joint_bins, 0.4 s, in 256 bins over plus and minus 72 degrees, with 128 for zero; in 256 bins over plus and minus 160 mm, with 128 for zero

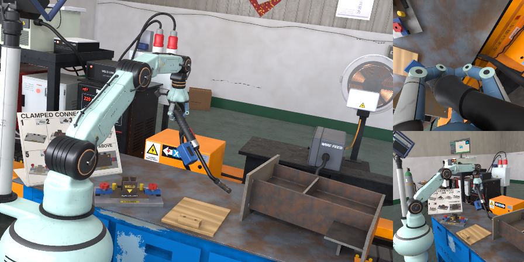R joints 5 42 46 -1 84 2, 654 -60 1177, 7 -2 -100, 99 -11 7, 1, tips 0 -14 132, 5 -4 134, -4 -2 134. Torso joints 322. Base. Camera -1006 -732 1624, 91 31 -26, 36 -93 13

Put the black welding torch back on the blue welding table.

127 128 131 128 125 129 24 128 128 128 128 128 128 128 128 128 128 128 128 128
